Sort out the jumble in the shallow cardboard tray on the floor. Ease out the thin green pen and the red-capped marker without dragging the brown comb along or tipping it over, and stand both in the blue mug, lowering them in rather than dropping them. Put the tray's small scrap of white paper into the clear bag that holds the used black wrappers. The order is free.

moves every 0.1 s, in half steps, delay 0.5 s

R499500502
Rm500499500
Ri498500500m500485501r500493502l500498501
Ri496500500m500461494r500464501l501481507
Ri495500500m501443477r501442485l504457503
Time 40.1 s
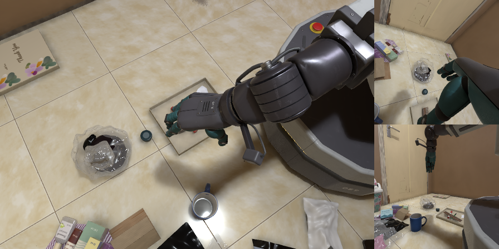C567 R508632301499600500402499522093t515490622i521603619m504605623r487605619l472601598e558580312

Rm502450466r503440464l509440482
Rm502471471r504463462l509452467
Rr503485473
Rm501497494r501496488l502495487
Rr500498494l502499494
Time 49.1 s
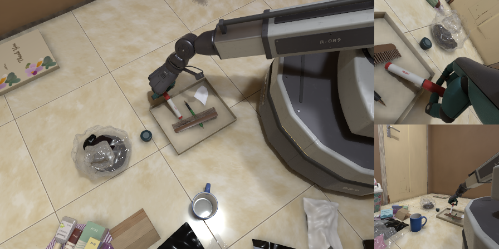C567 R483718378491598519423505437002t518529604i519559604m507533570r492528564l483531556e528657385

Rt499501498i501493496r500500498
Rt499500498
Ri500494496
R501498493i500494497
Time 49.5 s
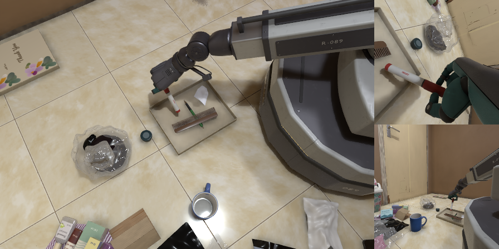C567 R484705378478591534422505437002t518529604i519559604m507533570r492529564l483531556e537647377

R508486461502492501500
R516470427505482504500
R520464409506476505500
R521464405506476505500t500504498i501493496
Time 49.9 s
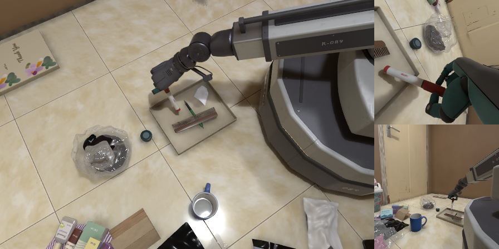C567 R484704377476590536422504437002t517529604i520559604m507533570r492529564l483531556e538647376

R519466403506476505500t500505498i502492496
R521468405504476505500t500506497i502491495
R520470402504476505500t500507496i502490494
R520472402504476505500t500508495i502488492
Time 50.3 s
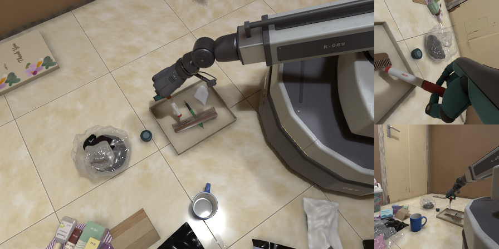C567 R486700367472589536428505431002t517529604i519559604m507532570r492529564l483531556e540644370

R520474402505476506500
R519478401505474506500
R517480399504474505500t500507494
R519480401504476505500
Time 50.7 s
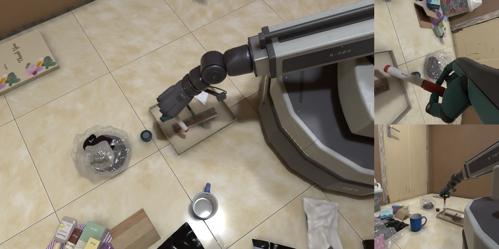C567 R490693346462586535440506420001t517530605i519559604m507533570r492529564l483531556e546638356

R521482400502476507500
R523486402502474507500
R523488402504474508500
R523490399504474508500
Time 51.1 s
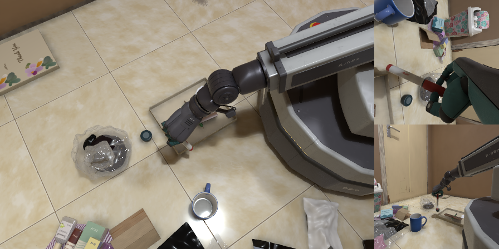C567 R493687325452582531455508411000t518531605i519560604m507532570r492529564l483531556e550635342

R523492399501476508500
R520494399501476508500
R519498401501474508500
R519500406502476507500
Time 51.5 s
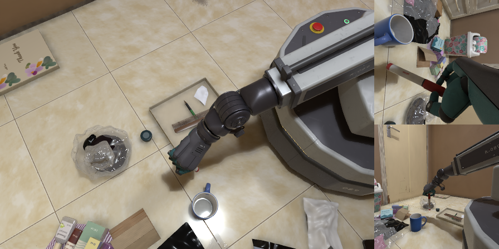C567 R498684303443579525471509405000t518531605i519560604m507533570r492529564l483531556e553632329

R512500441500484503500
R504500478499494502500
R500500497
Rt498502496i502491495
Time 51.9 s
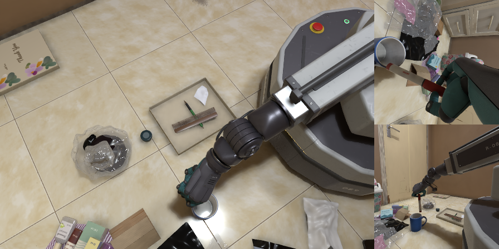C567 R501682284436574517486511402000t518531605i519560604m507533570r492529564l483531556e556632315

Rt497499498i501494497
Ri501493496
R499498502t499500498
R496498502
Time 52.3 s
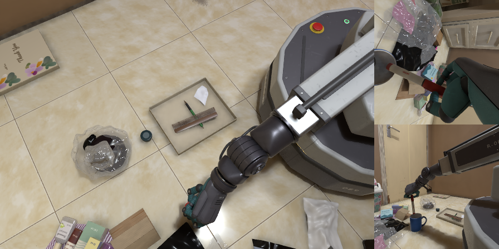C567 R504682271431572511496512401000t518531605i519560604m507533570r492529564l483531556e557633306

hold
hold
hold
R506528499497486500500
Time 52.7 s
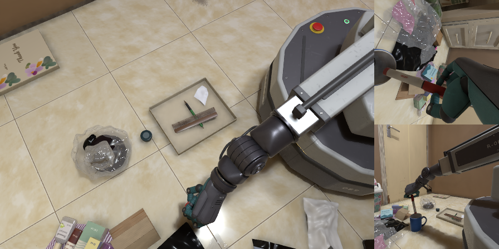C567 R504682271431572511497511401002t516529604i519559604m507532570r492529564l483531556e557633306

R511558499494472501500
R512570501493466499500t500503498
R512570504490466500500t500505498i501493497
R512566504490466500500t501506497i502492495
R512562504492468501500t501507496i502491494
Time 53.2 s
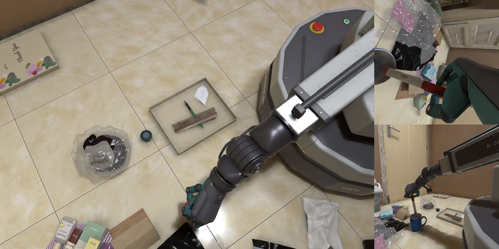C567 R503682271431572511497511401002t516529604i519559603m507532570r492529564l483531556e556633306

R509550505492474501500t500507495i502489493
R506534502494482501500t500505497i501491495r500500499
R502518501498490499500t500501499i501496498
Rt500499500i501500500r499500500l499500500
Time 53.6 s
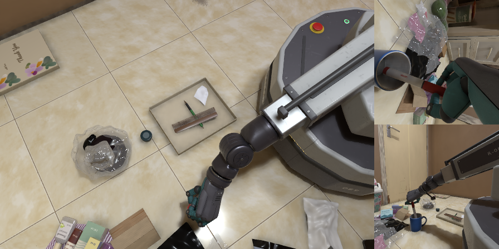C567 R506695270431572492519507402002t516529604i519559603m507532570r492529564l483531556e553645312

Rt500498500r499500500l500500499
Ri501500500r500500499l501500500
Rt500498500i500501500r501500500l501500500
Rt499496500i499502500
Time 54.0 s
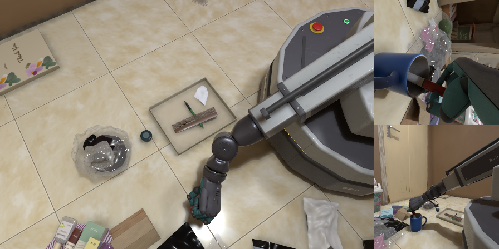C567 R508706271433570475536502407000t517531605i519560604m507532570r492529564l483531556e549656318

Rt498493500i498508500m500500505r500500503l500500502
Rt499492501i498511501m500501511l500500508
Rt500496500m500502511r499501508l500499509
Rt501499499m499503510l500501507
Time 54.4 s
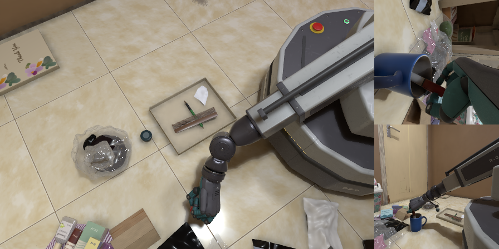C567 R508707271434570474538502408003t517529605i519561604m507532570r492529564l483531556e549657318

Rt501502499m499503507l500501503
Rt500501499r500501503l500501502
Rm500501503r500501503l500501502
Rr500501503l500501502
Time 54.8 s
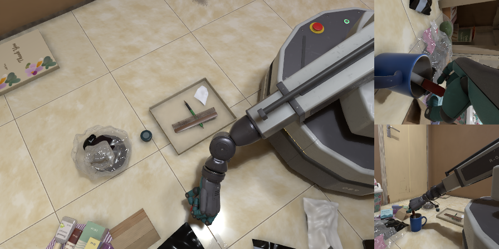C567 R508707271434570474538502408014t516522605i518569605m507532575r492529567l483531559e549657318

Rr499501503l500501505
hold
hold
hold
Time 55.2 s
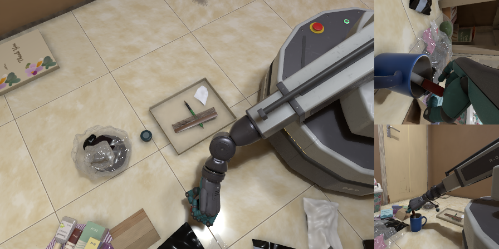C567 R508707271434570474538502408018t517522605i517574605m506536586r492530574l482531565e549657318

hold
R503500500
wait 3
R493470499503514500500
R488444499507528498500
R489440511506534495500
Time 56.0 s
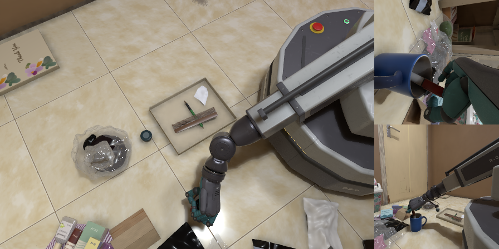C567 R509707270434570474538502408018t517522604i517574605m506536587r491531578l482532570e549657318

R490456530502534491500i500499500
R491478554495530486500t501501500
R493496575492528481500i500498500
R495508585490526477500t500505500i500495500
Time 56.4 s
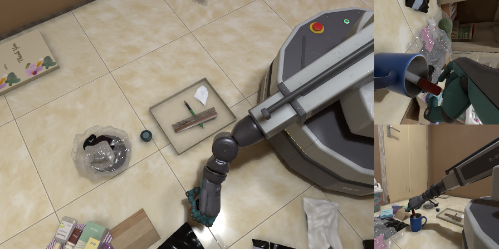C567 R508705270433571478534503406018t517522604i517574605m506536587r491531579l482532570e550655317

R496510588490526477500t500505500i500495500
R494512586490526477500i500495500
R494512586490526477500
R493514588490528477500t500502500
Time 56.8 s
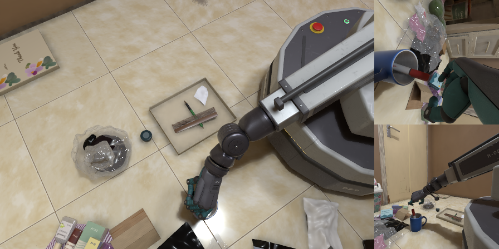C567 R506696279436577495509502400017t517522604i517573606m506536587r491531579l482532570e553645318

R494518589490528477500t500499499i500498499
R496520588490526477500t500503498i501494497m500499497r501499497l501500498
R496520588490526477500t500501500i500500499m500501500r500500499l500500501
R493520588490526477500m500501501
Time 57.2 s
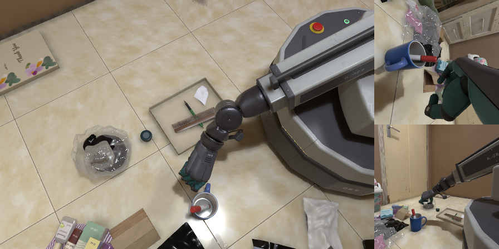C567 R505698298450586500489493401010t517527604i517567606m506536587r491531579l482532570e553645332

R492522589490526477500
R493524588490526477500i500501501
R494526589491526475500
R494528589491526475500
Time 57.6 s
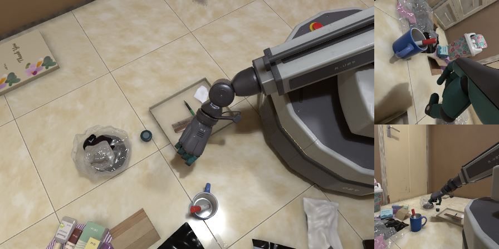C567 R505702317465594500469488406005t517529603i518563604m506535585r491531578l482532569e551647346

R493530591490528477500
R492530589492528478500
R493532588492526478500
R494534589490526477500
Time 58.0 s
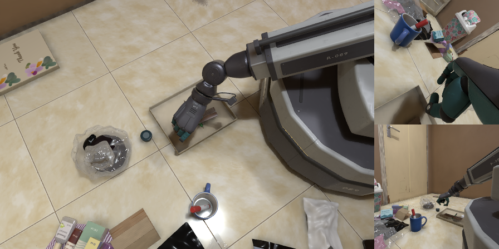C567 R504707336481598497449488415007t517529604i518566605m506537587r491531578l482532570e548649361

R493536591490526477500
R494536589491526475500
R495536585492524478500
R497522553495514486500
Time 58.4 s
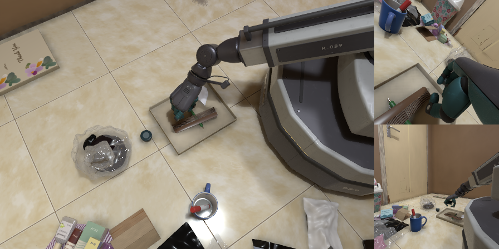C567 R504713353494600493433491426007t517529604i518566605m506537587r491531578l482532570e544654376

R498508519
hold
hold
R510522477500504500500
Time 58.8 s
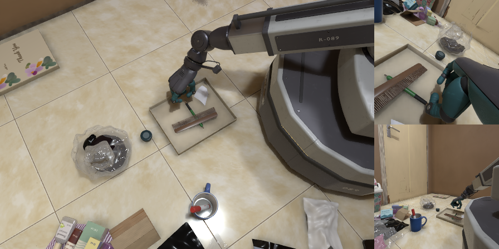C567 R503720371509598484419498441007t517529604i518566605m506537587r491531578l482532570e540660392

R520544457500506500500
R519548462
R510540480500502500500
R503534492
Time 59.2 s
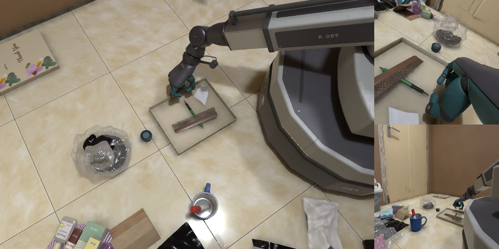C567 R503723378514597481416501446007t517529604i518566605m506537587r491531578l482532570e538663398

R501530498
R500520500
hold
hold
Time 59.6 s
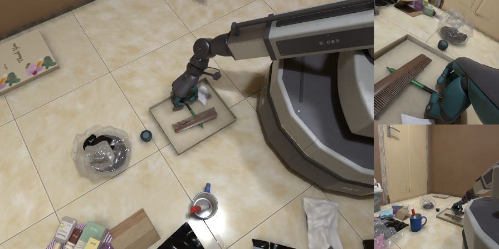C567 R506731372513597481414502449007t517529604i518566605m506537587r491531578l482532570e542669392

Ri499501502
Rt500500501
Rt500504501i500497501
R502510501500500497500
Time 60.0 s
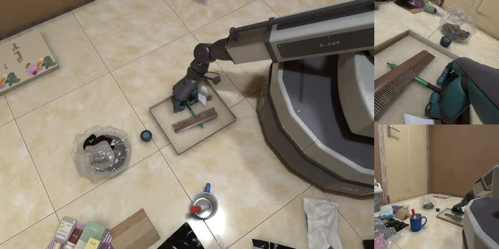C567 R506735371513597480414501449007t518529604i518566604m506537587r491531578l482532570e542673392

Rt500504501i500496501
Ri500496501
Rt499503500i500496500
Rt499503501i500496500
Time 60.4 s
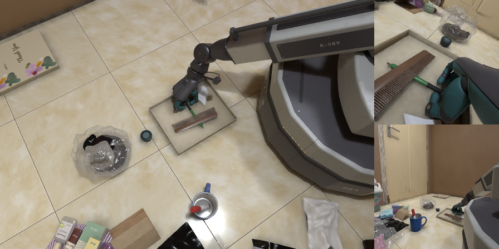C567 R506735371513597480414501449007t518530603i518566604m506537587r491531578l482532570e542673392

Rt499503501i500496500
Rt499503501i500496500
Rt499503502i500496500
Rt499500500i500499499m500499499l501500500
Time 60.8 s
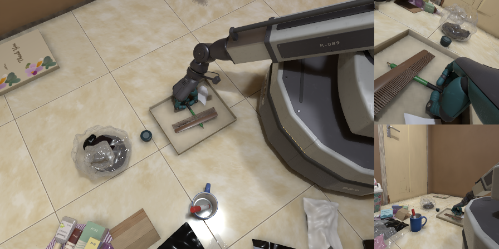C567 R507735371514597480414502449001t518533603i519561604m506537587r491531578l482532570e542673392

Rt500503499i501496498m500498496r500499496l501500497
R500506500502500501500t500507497i501493496m500498496l502499496
R499490502511500509500m500498496r501499496
R496470505523500516500t500507497i502492495m500498496r500499496l502500496
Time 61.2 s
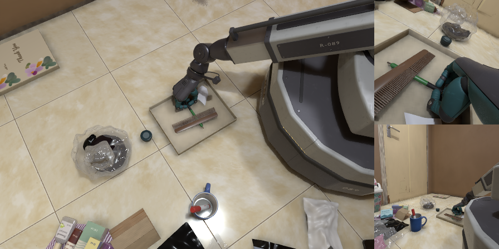C567 R507735371514597480414502449000t518536603i519557603m506537587r491531578l482532570e542673392

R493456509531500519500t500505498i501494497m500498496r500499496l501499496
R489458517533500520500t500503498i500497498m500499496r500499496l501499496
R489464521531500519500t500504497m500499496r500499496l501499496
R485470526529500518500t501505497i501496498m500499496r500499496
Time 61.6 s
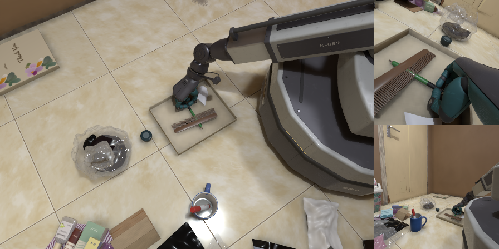C567 R507735371513597482414502449000t518538603i519556603m506535583r491531575l482531567e542673392

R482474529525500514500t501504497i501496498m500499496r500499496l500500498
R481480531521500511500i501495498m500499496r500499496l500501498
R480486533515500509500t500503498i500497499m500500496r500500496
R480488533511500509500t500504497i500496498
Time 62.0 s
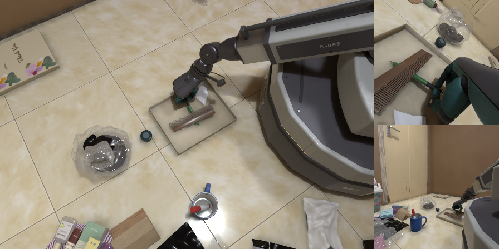C567 R504727375500600504414502450000t518538604i519555603m506533579r492529571l483530562e547664385

R484476528512500507500t500503497i500497498
R489456517514500508500r500501498
R498434503515500509500l501500501
R506422492515500509500m500501501
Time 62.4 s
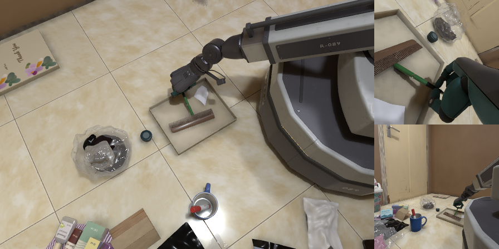C567 R501722381491598520414502450000t518538604i520555603m507532574r492528568l483530559e549659383

R507444491511500506500
Rt500504496i501496498m500500499r500500498
R498498499t500504497
Rt500503497i500497499l500500501
